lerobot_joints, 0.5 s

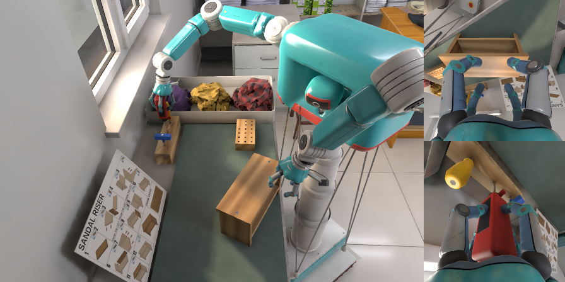R joints 40 89 -64 85 96 -51 -44, 430 -584 227, 22 2 -98, 64 76 16, 35, tips 0 -23 122, 23 0 121, 0 26 122, -26 0 122. L joints 123 36 -136 126 -120 13 -163, 360 98 292, 14 -32 -94, 38 89 -25, 60, tips 0 37 123, 36 0 123, 0 -37 123, -37 0 123. Torso joints 633. Base. Camera 870 534 1090, -38 -63 -68, -82 57 -7
{"right_j1.pos": 39.6, "right_j2.pos": 89.1, "right_j3.pos": -63.9, "right_j4.pos": 85.4, "right_j5.pos": 95.7, "right_j6.pos": -51.2, "right_j7.pos": -44.4, "right_grip.pos": 28, "right_thumb_x.pos": 0.0, "right_thumb_y.pos": -22.9, "right_thumb_z.pos": 122.2, "right_index_x.pos": 22.7, "right_index_y.pos": 0.0, "right_index_z.pos": 121.2, "right_middle_x.pos": 0.0, "right_middle_y.pos": 25.8, "right_middle_z.pos": 121.9, "right_ring_x.pos": -26.0, "right_ring_y.pos": 0.0, "right_ring_z.pos": 122.1, "left_j1.pos": 122.7, "left_j2.pos": 36.0, "left_j3.pos": -136.5, "left_j4.pos": 126.2, "left_j5.pos": -120.3, "left_j6.pos": 12.8, "left_j7.pos": -162.8, "left_grip.pos": 48, "left_thumb_x.pos": 0.0, "left_thumb_y.pos": 37.0, "left_thumb_z.pos": 122.9, "left_index_x.pos": 36.4, "left_index_y.pos": 0.0, "left_index_z.pos": 123.2, "left_middle_x.pos": 0.0, "left_middle_y.pos": -36.5, "left_middle_z.pos": 123.0, "left_ring_x.pos": -36.5, "left_ring_y.pos": 0.0, "left_ring_z.pos": 123.3, "t1.pos": 633.2, "forward.pos": 0.0, "left.pos": 0.0, "turn_left.pos": 0.0}

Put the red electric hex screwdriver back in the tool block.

{"right_j1.pos": 39.3, "right_j2.pos": 88.7, "right_j3.pos": -64.1, "right_j4.pos": 85.4, "right_j5.pos": 95.3, "right_j6.pos": -50.9, "right_j7.pos": -44.1, "right_grip.pos": 16, "right_thumb_x.pos": 0.0, "right_thumb_y.pos": 10.8, "right_thumb_z.pos": 99.8, "right_index_x.pos": -19.1, "right_index_y.pos": 2.0, "right_index_z.pos": 87.0, "right_middle_x.pos": -2.0, "right_middle_y.pos": -19.1, "right_middle_z.pos": 87.4, "right_ring_x.pos": 18.1, "right_ring_y.pos": 2.0, "right_ring_z.pos": 88.3, "left_j1.pos": 122.5, "left_j2.pos": 36.3, "left_j3.pos": -136.3, "left_j4.pos": 126.5, "left_j5.pos": -120.6, "left_j6.pos": 13.0, "left_j7.pos": -162.8, "left_grip.pos": 48, "left_thumb_x.pos": 0.0, "left_thumb_y.pos": 37.1, "left_thumb_z.pos": 122.6, "left_index_x.pos": 36.3, "left_index_y.pos": 0.0, "left_index_z.pos": 123.2, "left_middle_x.pos": 0.0, "left_middle_y.pos": -36.6, "left_middle_z.pos": 123.3, "left_ring_x.pos": -36.2, "left_ring_y.pos": 0.0, "left_ring_z.pos": 123.2, "t1.pos": 633.0, "forward.pos": -0.3, "left.pos": 0.0, "turn_left.pos": 0.0}
